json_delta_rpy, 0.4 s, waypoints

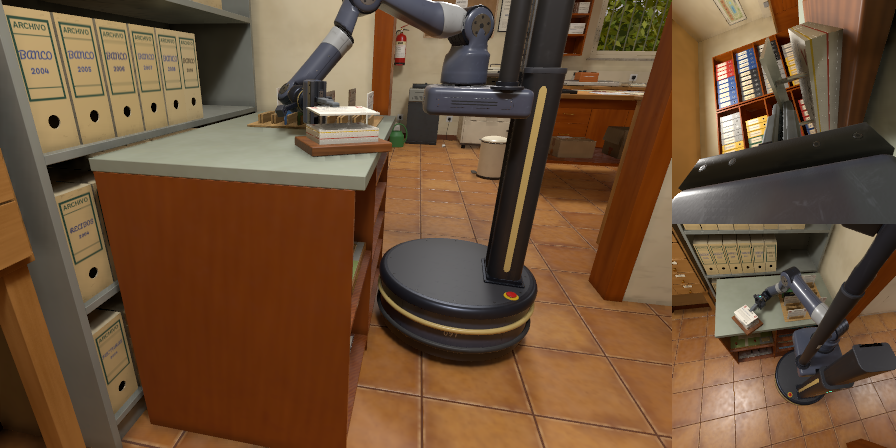R 365 452 874, -76 65 -5, 4 -3 -100, 3. Base. Camera 74 1410 968, 26 -89 -38, -96 -29 1

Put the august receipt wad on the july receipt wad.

{"arm": {"position": {"x": 0.4, "y": 0.2, "z": -5.8}, "rotation": {"roll": 0.1, "pitch": 0.0, "yaw": 0.0}, "grip": 0.00}, "base": {"forward": 0.0, "left": 0.1, "turn_left": 0.0}}
